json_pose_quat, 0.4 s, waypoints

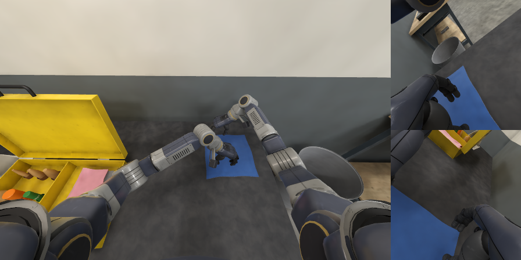R 581 -134 102, -1 0 -100, -3 100 0, 50, tips 15 14 124, 24 79 125, 6 79 125, -10 41 66, -21 39 59. L 400 -146 103, 0 0 -100, -2 100 0, 50, tips 15 -14 124, 24 -79 125, 6 -79 125, -10 -40 66, -21 -39 60. Base. Head 0 50. Camera 112 -1 699, 64 0 -77, 0 -100 0
{"right": {"position": [0.581, -0.134, 0.102], "rotation": [0.003, 0.016, -1.000, -0.002], "gripper": 0.050, "thumb": [0.015, 0.014, 0.124], "index": [0.024, 0.079, 0.125], "middle": [0.006, 0.079, 0.125], "ring": [-0.010, 0.041, 0.066], "little": [-0.021, 0.039, 0.059]}, "left": {"position": [0.400, -0.146, 0.103], "rotation": [0.001, 0.012, -1.000, -0.002], "gripper": 0.050, "thumb": [0.015, -0.014, 0.124], "index": [0.024, -0.079, 0.125], "middle": [0.006, -0.079, 0.125], "ring": [-0.010, -0.040, 0.066], "little": [-0.021, -0.039, 0.060]}, "base": [0.000, 0.000, 0.000], "head": [0.001, 0.872]}

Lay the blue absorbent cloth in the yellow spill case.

{"right": {"position": [0.593, -0.181, 0.060], "rotation": [0.002, 0.018, -1.000, 0.001]}, "left": {"position": [0.413, -0.197, 0.061], "rotation": [-0.001, 0.018, -1.000, 0.001], "little": [-0.022, -0.039, 0.059]}}
